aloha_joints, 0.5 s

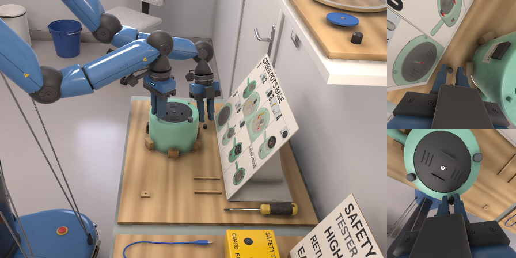R joints -31 27 84 0 -110 -19, 518 47 158, 1 1 -100, 77 -64 0, 15. L joints 5 32 55 18 -78 -67, 657 195 59, 17 -30 -94, -86 -51 0, 24. Torso joints 826. Base. Camera 710 -992 870, -6 81 -59, 99 13 7
[0.084, 0.563, 0.952, 0.322, -1.369, -1.165, 0.25, -0.540, 0.472, 1.459, 0.002, -1.924, -0.339, 0.16, 0.826, 0.000, 0.000, 0.000]

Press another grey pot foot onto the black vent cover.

[0.084, 0.563, 0.952, 0.322, -1.369, -1.164, 0.25, -0.538, 0.466, 1.450, 0.005, -1.905, -0.340, 0.00, 0.826, 0.000, 0.000, 0.000]
